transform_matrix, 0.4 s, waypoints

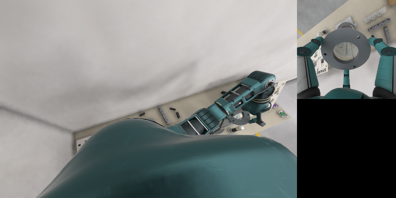R 134 -552 1119, 0 -1 -100, 87 50 0, 126, tips 0 -72 153, 60 35 153, -63 36 153. Base. Head -20 62. Camera 90 -23 1700, 44 -16 -88, -34 -94 0
matrix: -0.495 0.869 0.004 0.134 0.869 0.495 -0.010 -0.552 -0.010 -0.002 -1.000 1.119; gripper: 0.126; thumb: 0.000 -0.072 0.153; index: 0.060 0.035 0.153; middle: -0.063 0.036 0.153
base: 0.000 0.000 0.000
head: -0.349 1.081

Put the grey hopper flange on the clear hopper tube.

matrix: -0.495 0.869 0.003 0.134 0.869 0.495 -0.010 -0.552 -0.010 -0.002 -1.000 1.109; gripper: 0.111; thumb: 0.000 -0.059 0.155; index: 0.043 0.021 0.154; middle: -0.046 0.023 0.155
